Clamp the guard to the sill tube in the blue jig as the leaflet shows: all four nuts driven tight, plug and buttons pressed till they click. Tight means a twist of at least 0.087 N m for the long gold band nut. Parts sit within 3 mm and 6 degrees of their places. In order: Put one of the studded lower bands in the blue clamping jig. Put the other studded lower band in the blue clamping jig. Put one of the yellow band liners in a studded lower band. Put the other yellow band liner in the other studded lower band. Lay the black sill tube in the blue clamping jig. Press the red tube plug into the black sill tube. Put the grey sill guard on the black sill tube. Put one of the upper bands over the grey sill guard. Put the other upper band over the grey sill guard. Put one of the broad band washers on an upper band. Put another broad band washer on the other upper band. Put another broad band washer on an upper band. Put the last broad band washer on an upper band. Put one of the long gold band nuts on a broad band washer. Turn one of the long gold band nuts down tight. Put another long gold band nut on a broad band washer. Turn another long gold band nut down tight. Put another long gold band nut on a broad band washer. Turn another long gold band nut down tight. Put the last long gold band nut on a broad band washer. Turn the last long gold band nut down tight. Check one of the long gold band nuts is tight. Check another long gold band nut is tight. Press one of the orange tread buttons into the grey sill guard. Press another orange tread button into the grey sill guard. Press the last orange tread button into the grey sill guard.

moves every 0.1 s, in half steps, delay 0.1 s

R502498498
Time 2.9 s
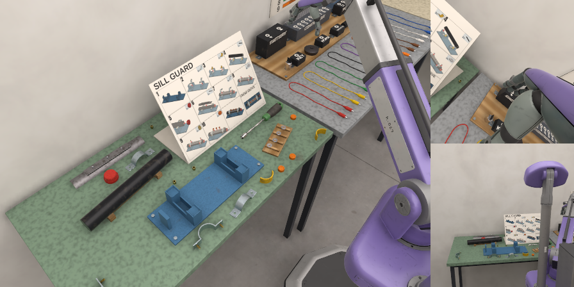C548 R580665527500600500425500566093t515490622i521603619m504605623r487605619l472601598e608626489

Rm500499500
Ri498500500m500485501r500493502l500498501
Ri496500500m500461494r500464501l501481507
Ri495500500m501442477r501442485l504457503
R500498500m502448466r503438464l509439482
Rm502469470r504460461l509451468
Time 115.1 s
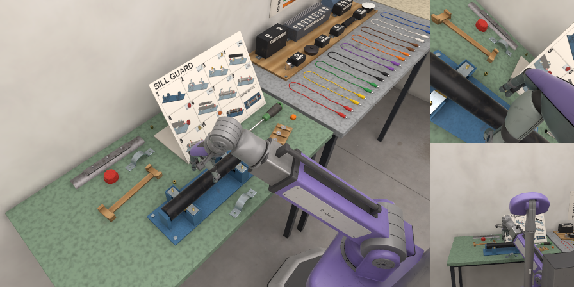C548 R493708400514598489431518570070t515504622i523591623m506588622r491531578l482532570e528667383

Rt500487500i494511496m500457474
Ri495508497m500468474
Ri498504499m500484480
Ri499501500m501493489
Rm500497493
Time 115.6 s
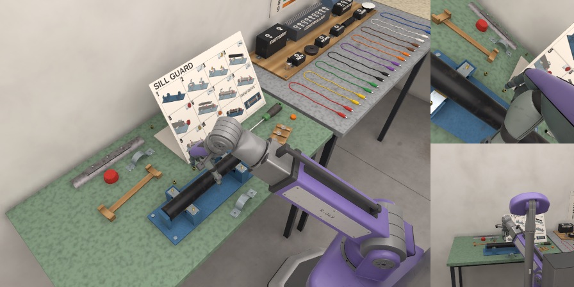C548 R493708400514598489431518570065t515491622i516603619m506538592r491531578l482532570e528667383

R502498502
R502490502e500492500
R502474502e500476500
R502456502e500458500
R502442502e498446498
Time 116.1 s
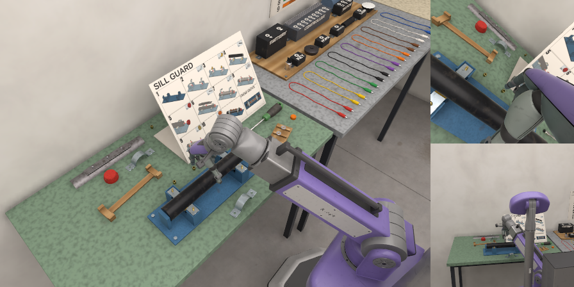C548 R493706400514598489431518570065t515490622i516603619m506537587r491531578l482532570e528666383

R502444502e500446498
R502452500e500454498
R502460500e500462498
R502462502e500464500
R502466502e500466498
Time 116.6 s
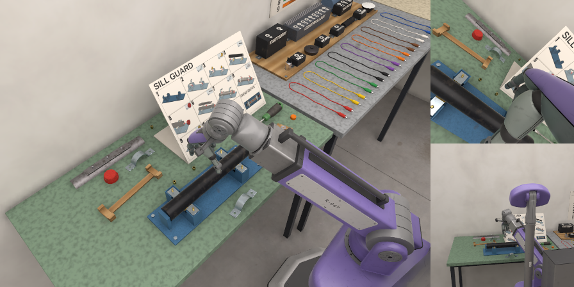C548 R493693400514598489431518570065t515490622i516603619m506537587r491531578l482532570e528652383

R502468502e500468498
R502476502e502474498
hold
hold
hold
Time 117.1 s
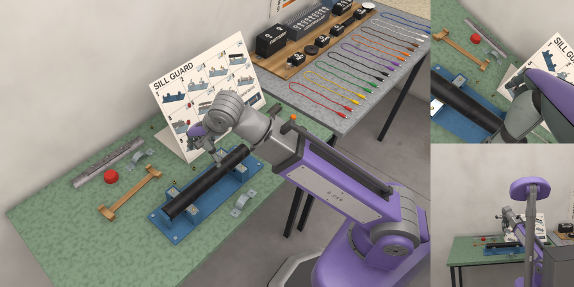C548 R493689400514598489431518570065t515490622i516603619m506537587r491531578l482532570e528647383

hold
hold
R473510509497502507500t500502500i499499500
R442522516492504515500t500505500i499496501
R413536525487506522500t500508500i499493502
R401540529486506527500t500510500i500491503
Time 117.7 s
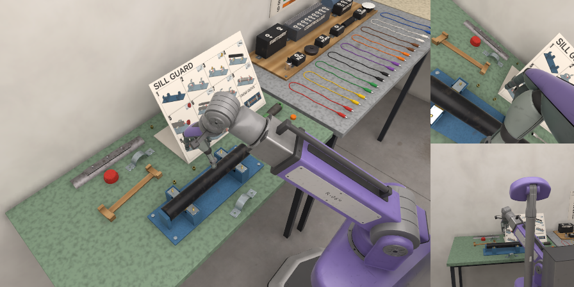C548 R488691401510599487431516570062t515492622i515602619m506537587r491531578l482532570e526649385

R393544530487506529500t500511500
R393544530487508529500t500511500i500493502
R393544528485508531500t500504500
R393544530485508531500t500502500i500495501
R393544530487508531500t500501500i500495501
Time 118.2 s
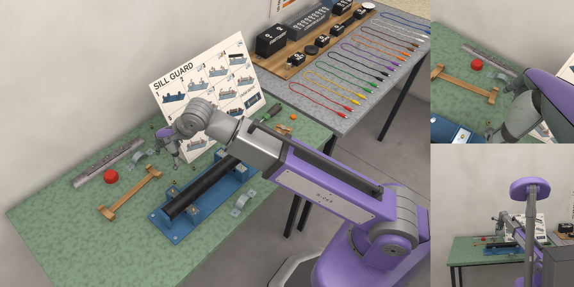C548 R461702408488596475432510573042t515507622i515591622m506537587r491531578l482532570e511661395

R393544530487508531500
R393546528485508531500t500502500
R393546530485506531500t500502500i500496500r500500499
R397544527487506529500t501511499i501487500m501498497r500499497l501500498
R405540526488506526500t500499500i500501500m501500500r500500499l500500501
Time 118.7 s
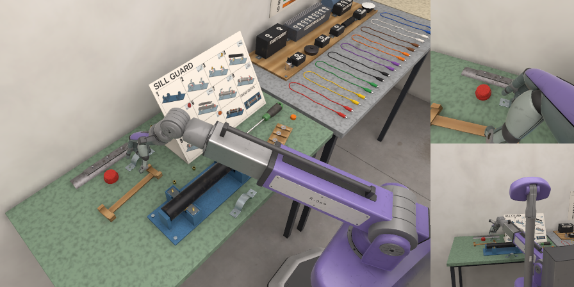C548 R435713414466587465434504575037t515509622i515585623m506537587r491531578l482532570e496675404

R424532521489506522500t500498500
R446522515493506517500
R471510509496504511500m499500501
R488502504
hold
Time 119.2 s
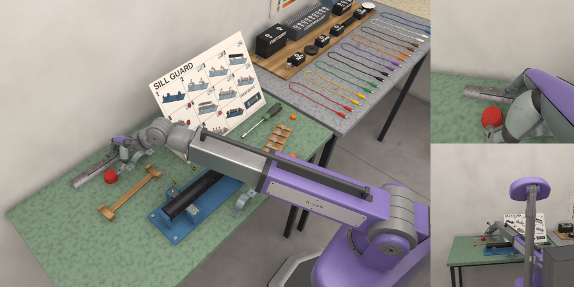C548 R417720418452578460437500578037t515509622i515586623m507536587r491531578l481532570e484686409

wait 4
R504496499
hold
hold
R502496500
hold
hold
R497520494
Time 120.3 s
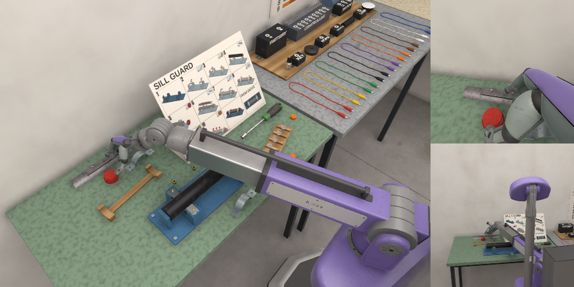C548 R417720418451578460437500578037t515509622i516586623m506536587r491531578l481532571e484686409

R492542489
R490552488
R492544489
R495532493
R497524494
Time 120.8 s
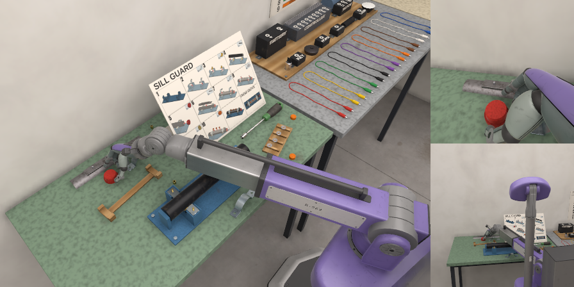C548 R415728416451578460437500578037t515509622i516586623m506536587r491531578l481532571e483694408

hold
R500504498
Rt499500500
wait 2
Rt499503500i499496500
Rt499504500i499494500
hold
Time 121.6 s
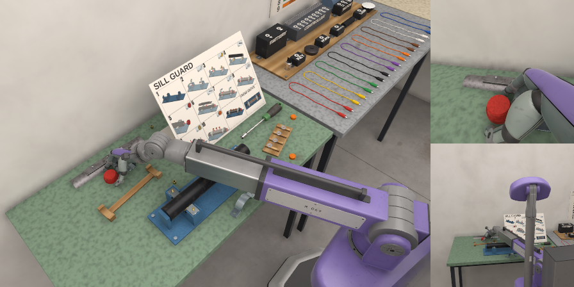C548 R414732415451578460437500578036t516509622i515584623m506536587r491531578l481532571e482696407

Ri500495500
R502498502t499503500i500494500
hold
Rt499504500i500495500
Rt499505500i500496500
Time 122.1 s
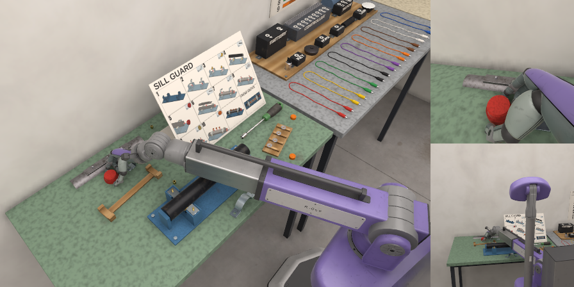C548 R414732415451578460437500578029t516512622i515576623m506536587r491531578l481532571e482696407

Ri500496500
Rt499500500i500501500
Rt500515497i502486498m500499498r500499498l501500499
Rt501530492i504470493m501498496r500499496l502499496
Rt503541486i506460486m501498496
Rt503539486m500498496r500499496l502500496
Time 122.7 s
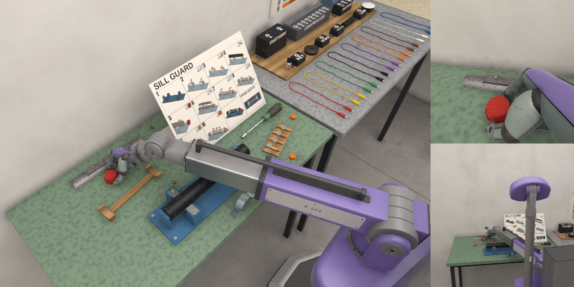C548 R414732415451578460437500578023t517516622i516572623m506535585r491531577l482532569e482696407

Rt503541484i506459484m500498496r500499496l502500496
Rt502538487i506462487m500498496r500499496l501500496
Rt501529492i504471492m500499496r500499496l501499496
Rt500520496i502479496m500499496r500499496l501499496
Rt500519496i502480496m500499496r500499496l501500496
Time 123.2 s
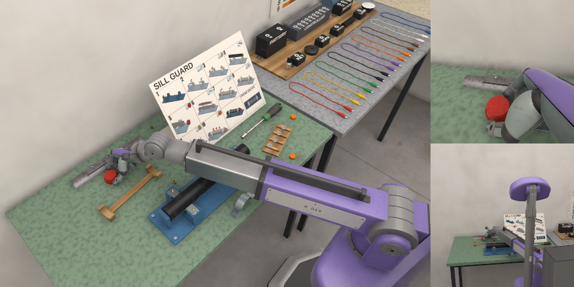C548 R414732415451578460437500578021t517516622i515572623m507533579r492529572l483531562e482696407

R502496500t501524494i504476495m500499496r500499496
R502480500t501528492i504471493m500499496r500499496
R506460501t500520496i503480496m500500496r500500496l500500498
R521436503505498495500
R542422507508496487500m500500498r500500497
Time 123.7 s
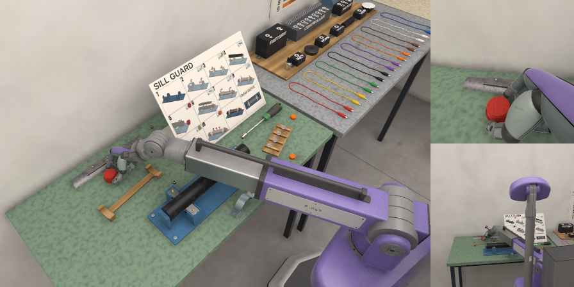C548 R414729415451578460437500578021t516516622i514572623m507531573r492528567l484531557e482694407

R567424511514494477500m500501498r500500497
R585436514517492471500t502525494i503476495m500501498
R596448515521490466500t503529492i504472493r500501498
R598454516521490466500t503533490i504468491
R598456516521490466500t504536488i505464488
